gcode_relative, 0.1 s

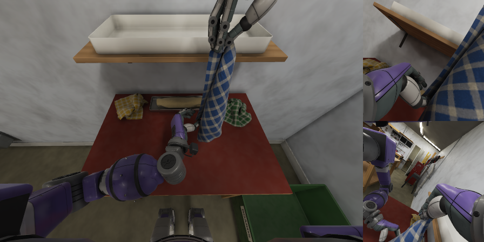R 364 -78 457, 2 35 -94, 7 93 35, 0, tips 10 43 125, 18 49 125, 3 53 128, -13 47 122. L 391 -55 187, 62 -70 -36, -78 -59 -20, 26, tips 15 -26 124, 21 -67 126, 4 -68 125, -12 -68 121. Base. Head 0 54. Camera 97 0 568, 58 0 -81, 0 -100 0

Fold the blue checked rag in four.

T2 G91 G1 X0.0 Y0.0 Z0.0 A0.0 B0.0 C0.0 S19.6
T2 M100 (thumb) 0.0 -4.0 0.0
T2 M100 (index) 0.0 5.0 0.0
T2 M100 (middle) 0.0 5.0 0.0
T2 M100 (ring) 0.0 4.0 0.0
